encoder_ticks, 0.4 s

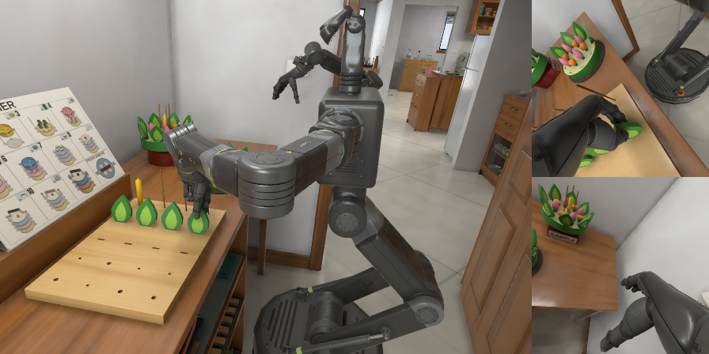R joints 79 109 -37 136 93 -89 52, 282 -412 273, 1 0 -100, 93 -37 0, 96, tips 15 -12 123, 21 106 124, 4 106 125, -13 107 122, -28 104 102. L joints 94 75 -91 115 104 -74 -48, 367 308 77, -2 28 -96, -7 96 28, 6, tips 15 -37 125, 24 -57 125, 7 -59 125, -10 -40 66, -21 -39 59. Torso joints 249. Base. Camera 25 1026 536, 20 -89 -40, -97 -24 5
2943,3291,1632,3597,3101,1035,2635,96,15,-12,123,21,106,124,4,106,125,-13,107,122,-28,104,102,3115,2906,1008,3362,3236,1209,1498,6,15,-37,125,24,-57,125,7,-59,125,-10,-40,66,-21,-39,59,249,0,0,2048

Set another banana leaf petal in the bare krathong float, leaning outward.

2944,3291,1631,3597,3101,1035,2635,96,15,-12,123,21,106,124,4,106,125,-13,107,122,-28,104,102,3131,2907,1022,3364,3250,1184,1506,0,17,-53,119,23,-49,123,6,-52,122,-10,-40,61,-20,-40,56,249,0,0,2048
